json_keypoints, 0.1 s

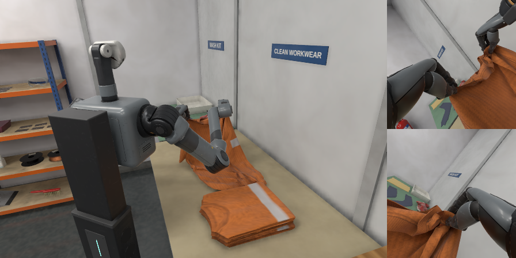R 718 -244 318, 64 20 -74, 70 24 67, 2, tips 15 33 125, 24 50 125, 6 52 126, -13 48 121. L 582 -70 313, 66 -2 -75, -75 2 -67, 0, tips 17 -39 124, 24 -50 125, 6 -48 125, -13 -47 121. Base. Camera -642 -671 791, 84 39 -38, 40 -92 -6
{"right": {"points": [641.4, -269.0, 406.4, 710.7, -247.1, 310.3, 726.2, -241.8, 325.2], "thumb": [14.8, 32.6, 124.6], "index": [23.8, 50.3, 124.9], "middle": [5.6, 51.9, 126.2], "ring": [-12.7, 48.2, 121.5]}, "left": {"points": [502.5, -66.8, 402.3, 574.9, -69.4, 306.0, 589.8, -69.7, 319.3], "thumb": [17.0, -38.9, 124.1], "index": [23.7, -49.5, 124.6], "middle": [5.6, -48.4, 125.1], "ring": [-12.6, -47.4, 121.1]}, "base": [0.0, 0.0, 0.000]}

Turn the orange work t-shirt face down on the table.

{"right": {"points": [636.5, -280.4, 406.3, 706.9, -259.3, 310.9, 721.0, -254.7, 324.4], "thumb": [18.8, 56.0, 116.8], "index": [22.8, 37.6, 120.0], "middle": [5.6, 43.1, 122.0], "ring": [-12.5, 47.7, 120.8]}, "left": {"points": [501.2, -75.8, 401.8, 573.5, -79.6, 305.5, 588.4, -80.2, 318.8], "thumb": [18.9, -59.1, 116.3], "index": [22.7, -37.0, 119.7], "middle": [5.6, -41.5, 121.4], "ring": [-13.1, -48.2, 121.0]}, "base": [0.0, 0.0, 0.010]}
